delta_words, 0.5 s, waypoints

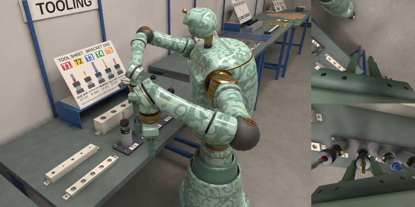R -113 637 1081, -1 100 0, 25 0 97, 40. L -34 537 659, 0 100 0, 4 0 -100, 30. Base. Camera 1602, -2 48 88, 100 4 0

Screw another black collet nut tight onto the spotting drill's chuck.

R right 1 down 1 cw 61 close 10 L right 0 B500500500
